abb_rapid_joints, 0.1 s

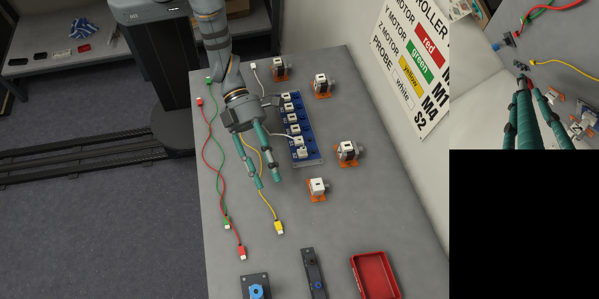R joints -38 15 58 109 29 -65 90, 771 297 99, 90 22 -37, -29 -33 -90, 45. Torso joints 775. Camera 1068 222 774, -51 -3 -86, 13 99 -11
MoveAbsJ [-38.1,15.0,57.7,109.3,28.7,-65.2,90.5], vmax, fine, tool0;
g_MoveTo 44.9;
Set_torso [775.4];

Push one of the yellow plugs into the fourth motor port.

MoveAbsJ [-40.7,15.2,66.2,99.7,38.1,-66.6,100.5], vmax, fine, tool0;
